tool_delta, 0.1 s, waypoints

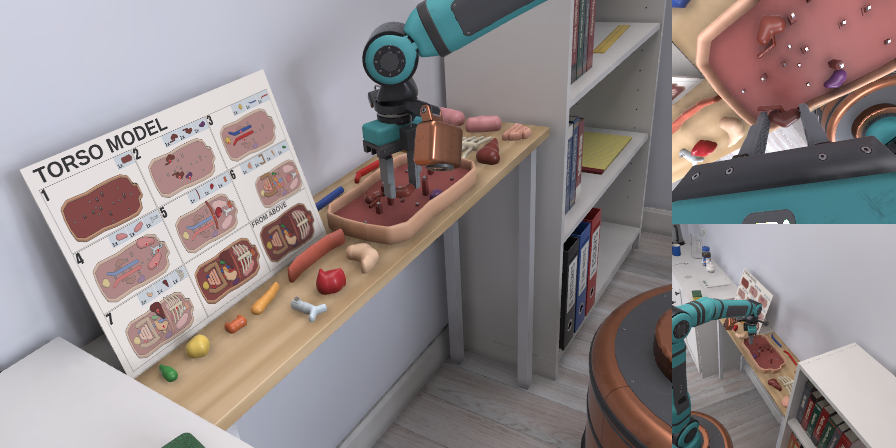R 53 465 988, -1 100 0, 84 1 55, 42. Camera 1292, -6 47 88, 99 13 0

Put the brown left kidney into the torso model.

R519531509499500464498
